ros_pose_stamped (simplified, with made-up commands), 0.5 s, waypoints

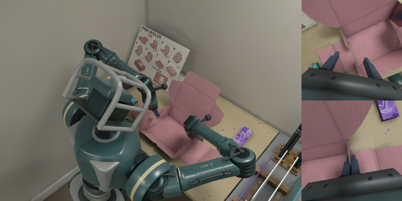R 481 -113 54, 45 4 -89, 4 -100 -2, 2. L 408 125 130, 33 -9 -94, -59 -80 -13, 74. Base. Camera -222 -492 1089, 48 51 -71, 73 -68 1
right_pose: {position: {x: 0.4808, y: -0.1129, z: 0.0537}, orientation: {x: -0.972, y: -0.020, z: -0.234, w: 0.013}}
right_gripper: {position: 0.0025}
left_pose: {position: {x: 0.4080, y: 0.1253, z: 0.1298}, orientation: {x: -0.932, y: 0.317, z: -0.173, w: 0.011}}
left_gripper: {position: 0.0740}
base: {forward: 0.0000, left: 0.0000, turn_left: 0.000}

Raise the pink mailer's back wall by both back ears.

right_pose: {position: {x: 0.4810, y: -0.1129, z: 0.0537}, orientation: {x: -0.971, y: -0.019, z: -0.237, w: 0.014}}
right_gripper: {position: 0.0002}
left_pose: {position: {x: 0.3513, y: 0.1249, z: 0.1275}, orientation: {x: -0.783, y: 0.616, z: -0.080, w: 0.033}}
left_gripper: {position: 0.0910}
base: {forward: -0.0001, left: 0.0000, turn_left: 0.000}
